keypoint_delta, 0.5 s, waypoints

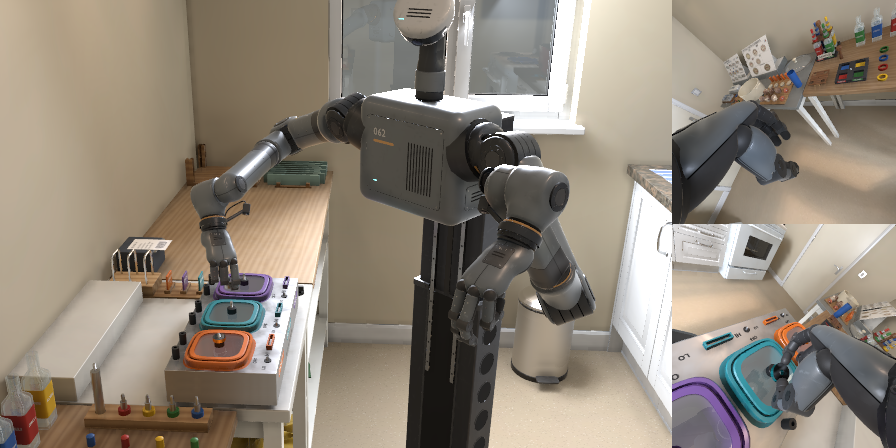R -250 748 1504, 0 100 0, 31 0 -95, 10, tips 18 27 108, 25 63 108, 6 44 65, -13 41 58. L 215 527 929, 0 100 0, 72 0 70, 36, tips 17 -20 124, 26 -73 124, 6 -73 124, -13 -40 67. Base. Camera 1767, 0 36 93, 100 -1 0

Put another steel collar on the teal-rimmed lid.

R506519476502499489496499509t500503499i500495499m500501500r500501500 L500500500503500503497500497t500500500i500500500m500499500r500500500 B500500500
